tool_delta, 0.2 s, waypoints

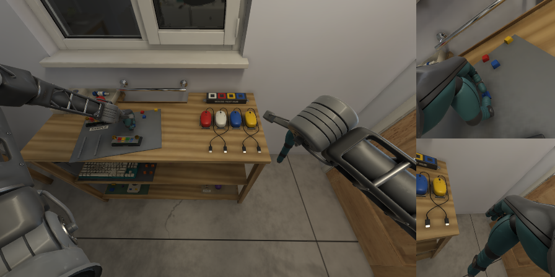R 244 389 267, 0 100 0, 65 0 76, 96, tips 15 -12 123, 21 106 124, 4 106 125, -13 107 122. L -394 616 552, 1 100 0, 14 -1 -99, 3, tips 18 -33 107, 18 -58 109, 7 -43 69, -10 -41 61. Camera 625, 0 80 61, 100 0 0

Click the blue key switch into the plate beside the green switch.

R500500500 L500500500500500500497t500496498i501505497m500500498r500500498
